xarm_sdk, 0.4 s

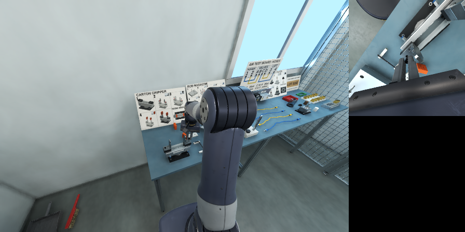R 482 -66 989, -1 -1 -100, 39 92 -1, 9. Base. Camera 25 134 1550, 76 -17 -62, -22 -98 0
arm.set_servo_cartesian([481.5, -65.7, 988.9, -179.5, -0.1, 157.2])
arm.set_gripper_position(68)
base.move(0.0, 0.0, 0.0)

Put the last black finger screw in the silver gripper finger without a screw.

arm.set_servo_cartesian([482.3, -66.9, 981.2, -179.5, -0.1, 157.2])
arm.set_gripper_position(0)
base.move(-0.2, 0.2, 0.0)
